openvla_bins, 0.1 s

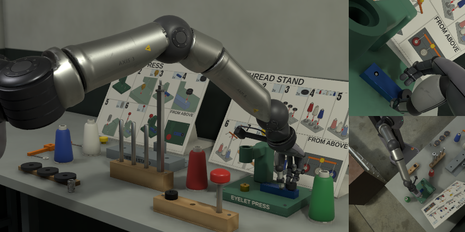R 262 155 1278, -1 98 20, 67 -14 73, 32, tips 10 16 105, 20 60 105, 5 60 106, -9 34 55. Base. Camera 461, 1 -98 -20

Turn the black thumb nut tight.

134 129 124 128 128 128 89 127 127 128 128 128 128 128 128 128 128 128 128 128 128 128
